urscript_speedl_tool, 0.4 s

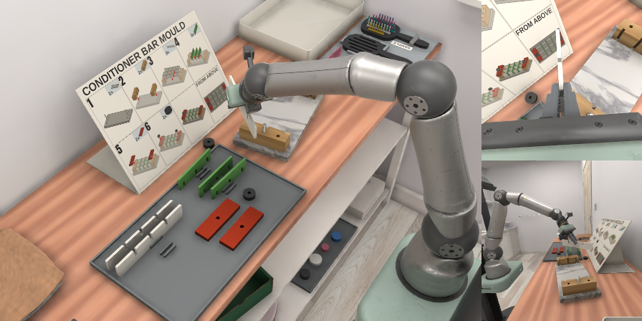R 1 913 1077, -19 77 61, 95 0 30, 5. Camera 1062, 0 72 69, 100 0 0

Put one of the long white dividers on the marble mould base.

speedl(in_tool([0.110, 0.146, 0.095, -0.67, -0.01, 0.82]), a=5)
rq_move(255)
